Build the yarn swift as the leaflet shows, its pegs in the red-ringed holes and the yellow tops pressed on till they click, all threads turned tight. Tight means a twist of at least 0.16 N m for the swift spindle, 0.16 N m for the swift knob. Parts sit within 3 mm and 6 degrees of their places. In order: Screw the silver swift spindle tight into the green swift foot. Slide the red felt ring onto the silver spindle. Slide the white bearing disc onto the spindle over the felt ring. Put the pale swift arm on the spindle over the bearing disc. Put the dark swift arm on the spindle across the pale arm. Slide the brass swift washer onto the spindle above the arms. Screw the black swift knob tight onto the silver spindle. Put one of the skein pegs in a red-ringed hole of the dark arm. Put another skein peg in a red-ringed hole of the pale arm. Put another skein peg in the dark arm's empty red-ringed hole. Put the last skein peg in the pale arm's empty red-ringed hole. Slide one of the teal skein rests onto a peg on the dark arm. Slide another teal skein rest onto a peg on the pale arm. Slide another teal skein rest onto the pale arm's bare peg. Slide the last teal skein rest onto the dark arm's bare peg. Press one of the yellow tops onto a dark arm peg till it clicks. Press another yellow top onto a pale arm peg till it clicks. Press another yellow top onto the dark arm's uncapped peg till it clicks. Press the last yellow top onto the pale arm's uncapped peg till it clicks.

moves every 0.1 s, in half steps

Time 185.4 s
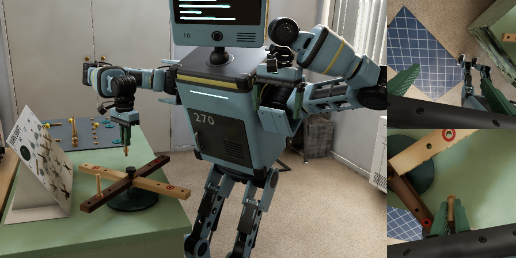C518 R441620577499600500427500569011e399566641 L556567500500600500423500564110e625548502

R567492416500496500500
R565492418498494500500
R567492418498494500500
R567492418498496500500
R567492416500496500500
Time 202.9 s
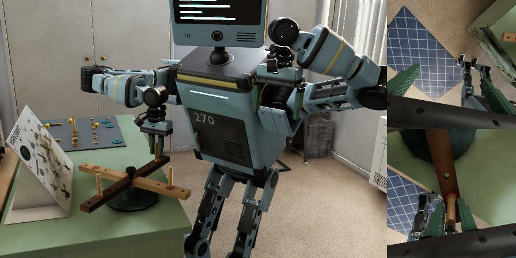C518 R467628577500600500411500546024e403567619 L556567500500600500423500564110e625548502

R500468500
R500444500
R498428502
R487434504
R472454509
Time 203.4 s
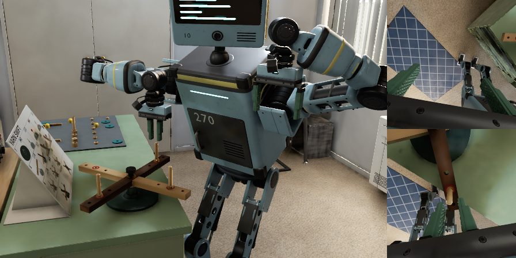C518 R466613578500600500411500546024e404560622 L556567500500600500423500564110e625548502

R448478519
R424496528
R411506535e482518602
R402508540500500502500e489518612
R401508546
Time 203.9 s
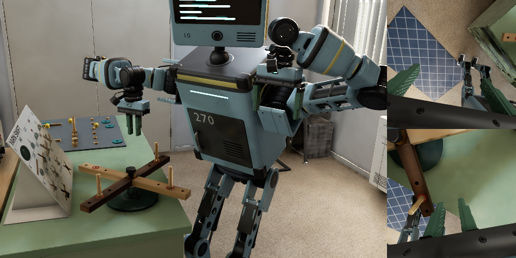C518 R444612586500600500411500546024e399562646 L556567500500600500423499564110e625548502

R402508548
R404508552
R406508553
R407508557
R409508559
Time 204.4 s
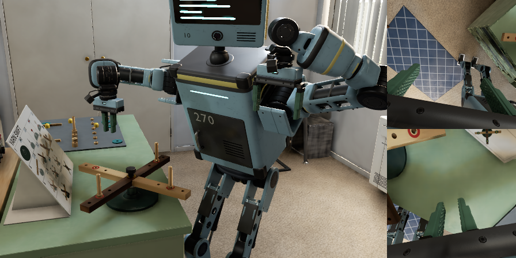C518 R419615601500600499411500546024e403569674 L556567500500600500423500564110e625548502

R414508564
R415508569
R417508571
R420508574
R424508576
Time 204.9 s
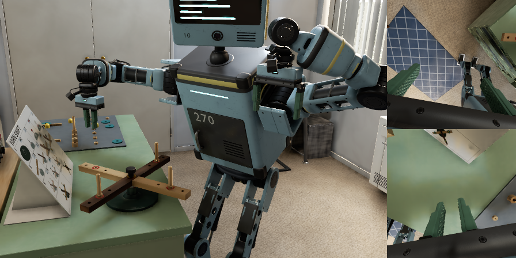C518 R398617618500600499411501546024e412573693 L556567500500600500423500564110e625548502

R426508579
R429508581e531510544
R432508586e532512540
R436508586e528512535
R440506589502500502500e527508529
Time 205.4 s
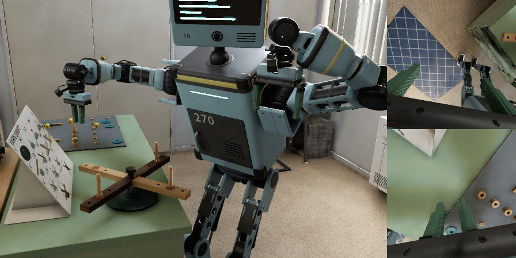C518 R378619643500600499411501546024e422575705 L556567500500600500423500564110e625548502

R444510592e528506527
R447510594e526504525
R449508597e521506520
R453508597
R457508598
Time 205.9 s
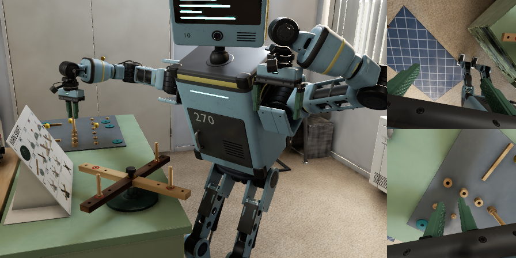C518 R365622669500600499411500546024e428577711 L556567500500600500423500564110e625548502

R460508601
R464508601
R468508602e509504508
R471506598e502504502
R474508591e500502500
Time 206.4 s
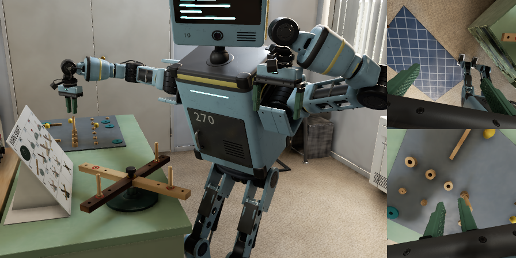C518 R356624696500600499411500546024e431577713 L556567500500600500423500564110e625548502

R481510574502500500500e496504497
R487512551e496502497
R493518527
R498520512
R500512502
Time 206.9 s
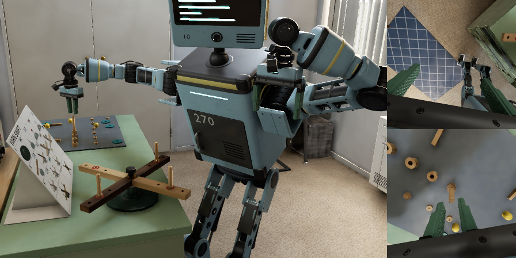C518 R354628706500600500411500546024e431577713 L556567500500600500423500564110e624549502

R500506500
hold
hold
R500512500
R500526500
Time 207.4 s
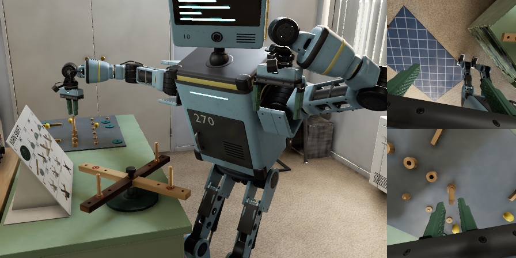C518 R354630706500600500411500546024e431577713 L556567500500600500423500564110e624549502

R498538500
R498544500
R500546498
R500542500
R500530500
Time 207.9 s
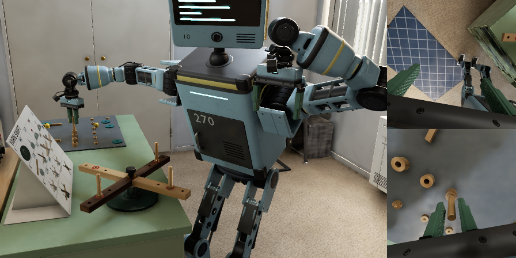C518 R354641706500600500411500546024e430578712 L556567500500600500423500564110e624549502

R500520500500500500476
R500510500
R500504500
R500502500
hold
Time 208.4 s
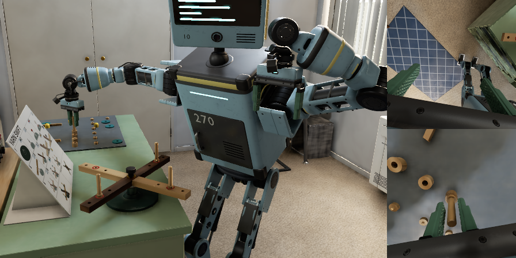C518 R354643706500600500411500546024e430578712 L556567500500600500423500564110e624549502

hold
hold
hold
hold
R500494500
R500486500
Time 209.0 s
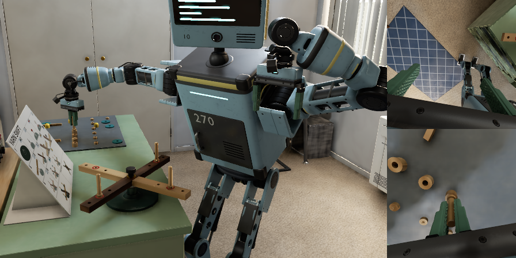C518 R354642706499600500411500546011e430578712 L556567500500600500423500564110e624549502

R502476500
R502466500e501506504
R503454492
R507450481
R519466461
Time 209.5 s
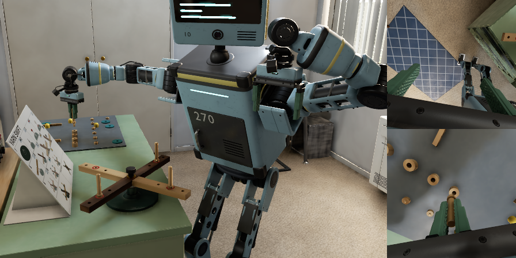C518 R355632703499600500411499546011e431578713 L556567500500600500423500564110e625547502

R527480438
R535488417
R541490404e504504503
R544488398e502508500
R544488398
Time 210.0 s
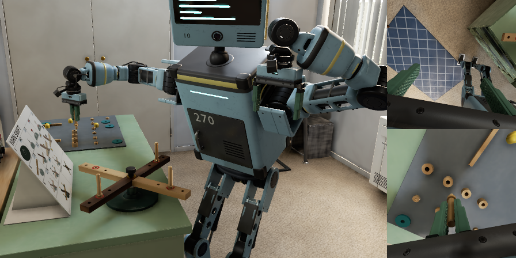C518 R365628679499600501411499546011e433578715 L556567500500600500423500564110e625548502

R544488398
R544490398
R544488396
R544488398e470500477
R544488398
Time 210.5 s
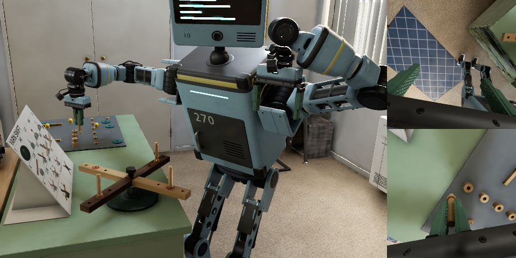C518 R377625652499600501411499546011e428577710 L556567500500600500423500564110e625548502

R542488398
R544490398
R544488396
R544488398
R544488400
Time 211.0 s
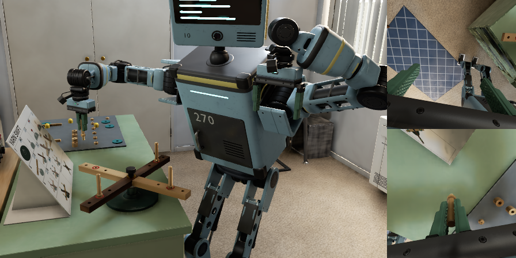C518 R387622627500600501411499546011e416574698 L556567500500600500423500564110e625548502

R544488398498500500500
R544488398
R544488398e456482413
R544488398
R544486398
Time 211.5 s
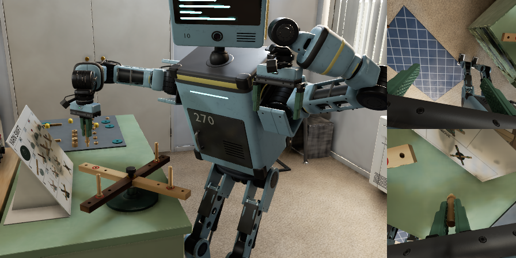C518 R399619599499600500411499546011e404570676 L556567500500600500423500564110e624548502

R544490400
R544490398
R544488398
R543488404e495482402
R537490415e501482413
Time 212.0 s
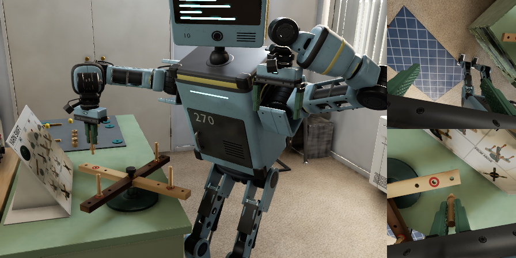C518 R411616570500600501411499546011e399566648 L556567500500600500423500564110e625548502

R528496434e504488432
R520504455
R511512473
R504520489
R500514498
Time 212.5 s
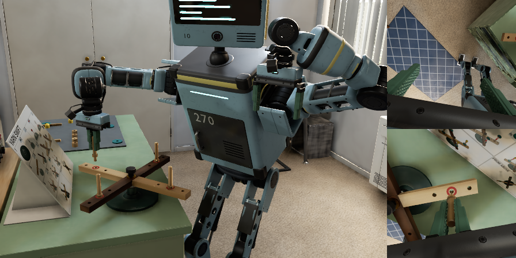C518 R415619561499600500411499546011e399566636 L556567500500600500423500564110e624548502

hold
hold
hold
R500510500
R498520500
R498524500
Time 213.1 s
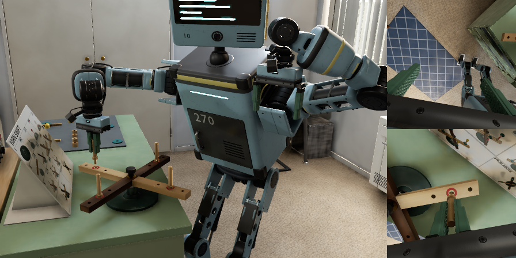C518 R415621561500600500411499546011e399567636 L556567500500600500423500564110e624548502

R498518498
R500514500
R502510500
R502508502
R502506502
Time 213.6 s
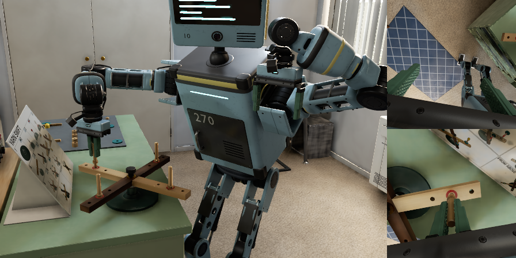C518 R415624561499600500411499546011e399569636 L556567500500600500423500564110e625548502

R500506500
R500508498
R500512498
R500514500
R500514500
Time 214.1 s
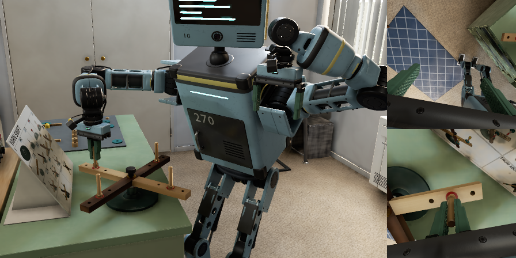C518 R415627561499600500411499546011e399570636 L556567500500600500423500564110e624548502

R500510500
R500506500
hold
hold
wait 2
R500502500500500500513
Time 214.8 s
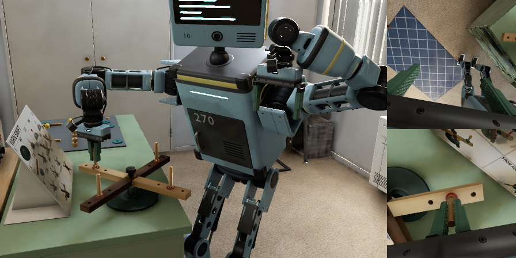C518 R415628561499600500411499546011e399570636 L556567500500600500423500564110e624548502

hold
hold
hold
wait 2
R500486500
R500470500
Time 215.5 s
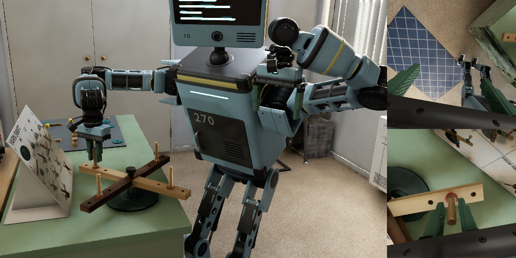C518 R415628561499600500411499546024e399570636 L556567500500600500423500564110e624548502

R500446500
R500430502
R498432510
R495452519500500498537e501476518
R487480538
